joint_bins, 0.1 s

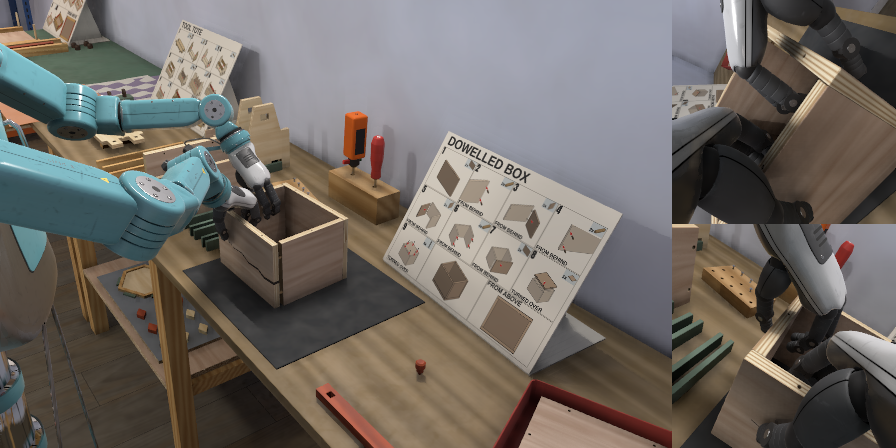R joints 58 -10 -86 60 28 -51 70, 465 184 90, -8 25 -97, 95 31 0, 19, tips 15 30 124, 21 64 125, 4 64 125. L joints 38 34 -33 73 70 -61 -67, 545 249 96, 25 8 -97, -31 95 0, 24, tips 16 -28 125, 21 -67 125, 4 -66 125. Torso joints 458. Base. Camera 240 -966 739, 32 82 -48, 93 -35 1

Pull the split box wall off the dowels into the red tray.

128 128 128 128 128 128 128 30 128 129 128 128 127 128 128 127 128 128 128 128 128 128 128 128 42 128 127 128 128 129 128 128 129 128 128 128 128 128
